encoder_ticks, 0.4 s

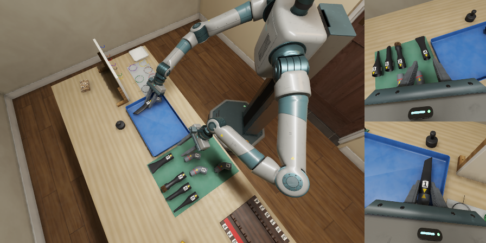R joints 64 -1 -83 59 -125 43 15, 756 208 22, 41 51 -76, 76 -65 -3, 36. L joints -15 77 -6 134 27 -73 -99, 490 521 111, 58 28 -76, 46 -89 2, 51. Torso joints 749. Camera 449 768 995, 6 -42 -90, -99 -12 -1
2774,2034,1109,2718,627,2537,2219,36,1879,2927,1984,3574,2353,1220,916,51,749

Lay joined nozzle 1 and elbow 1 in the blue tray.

2774,2035,1109,2719,627,2538,2220,26,1662,2928,2224,3489,2412,1257,892,51,749
